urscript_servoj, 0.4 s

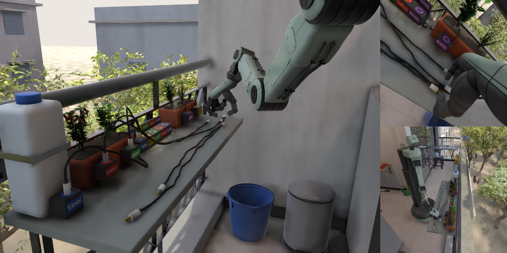R joints 40 47 65 22 -96 -60, 649 -385 40, -15 -14 -98, 90 40 -19, 26, tips 22 25 130, 22 88 131, 8 53 90, -13 48 80. Torso joints 536. Base. Camera -155 613 371, 68 -68 -28, -70 -71 0
servoj([0.6986, 0.8173, 1.1274, 0.3833, -1.6778, -1.0555])
rq_move(197)
set_thumb([0.022, 0.025, 0.130])
set_index([0.022, 0.088, 0.131])
set_middle([0.008, 0.053, 0.090])
set_ring([-0.013, 0.048, 0.080])
set_torso([0.536])
set_base([0.000, 0.000, 0.0000])

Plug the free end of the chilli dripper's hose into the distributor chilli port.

servoj([0.6592, 0.7202, 1.2802, 0.3878, -1.5309, -1.0946])
rq_move(224)
set_thumb([0.022, 0.032, 0.129])
set_index([0.023, 0.076, 0.130])
set_base([0.000, 0.000, 0.0002])
